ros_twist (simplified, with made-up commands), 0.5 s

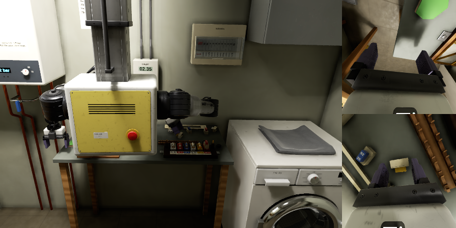R 520 -295 47, -22 -48 -85, -91 42 0, 56. L 327 394 55, 0 0 -100, 0 -100 0, 94. Base. Camera -829 -147 698, 93 -7 -37, -6 -100 2

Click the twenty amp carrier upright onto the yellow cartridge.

right_twist: {linear: {x: 0.000, y: 0.001, z: -0.049}, angular: {x: 0.00, y: 0.00, z: 0.00}}
right_gripper: {position: 0.056}
left_twist: {linear: {x: 0.000, y: 0.000, z: 0.000}, angular: {x: 0.00, y: 0.00, z: 0.00}}
left_gripper: {position: 0.094}
cmd_vel: {linear: {x: 0.000, y: 0.000}, angular: {z: 0.000}}
